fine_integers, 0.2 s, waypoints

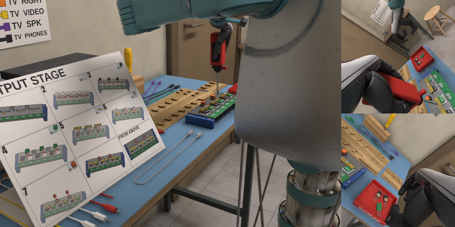R 482 -356 156, 0 0 -100, 94 35 0, 14, tips 17 27 106, 17 68 107, 6 43 74. L 455 -104 215, 20 0 -98, -53 84 -11, 35, tips 7 -13 124, 22 -62 126, 4 -64 127. Base. Camera -370 697 453, 75 -54 -37, -59 -81 -1
48218,-35550,15603,17967,25764,-19,1383,1693,2684,10618,1718,6788,10725,615,4347,7410,45466,-10396,21520,-8267,28242,-841,3480,689,-1301,12366,2221,-6150,12610,373,-6413,12660,0,0,0

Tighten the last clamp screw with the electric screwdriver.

48179,-35552,15606,17964,25762,-10,1366,1697,2659,10629,1681,6796,10725,633,4340,7372,44616,-8682,21820,-7775,28390,-892,1941,1820,-6002,10883,1934,-3153,11128,476,-4585,11849,4,-2,1
